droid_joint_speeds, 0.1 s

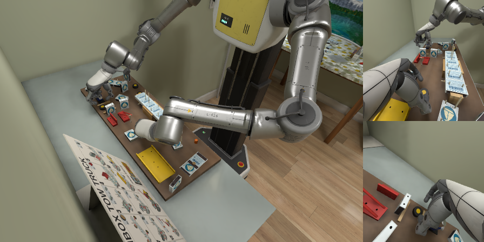R joints 25 37 -40 104 14 -72 53, 654 -236 905, 3 0 -100, 100 -4 3, 24, tips 15 23 122, 17 79 123, 7 47 80, -11 43 71. L joints 50 42 -64 94 96 -46 -5, 573 45 905, -42 -27 -87, -53 85 -1, 24, tips 15 -23 122, 17 -79 124, 7 -47 81, -11 -44 71. Torso joints 845. Base. Camera 879 525 1535, -49 -51 -70, -77 64 7

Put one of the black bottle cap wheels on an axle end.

[-0.04, -0.06, -0.04, -0.17, -0.08, 0.16, -0.01, 0.77, 0.000, 0.000, 0.000, 0.000, 0.000, 0.000, 0.000, 0.000, 0.000, 0.000, 0.000, 0.000, 0.00, 0.00, 0.00, 0.00, 0.00, 0.00, 0.00, 0.77, 0.000, 0.000, 0.000, 0.000, 0.000, 0.000, 0.000, 0.000, 0.000, 0.000, 0.000, 0.000, -0.001, 0.000, 0.000, 0.00]
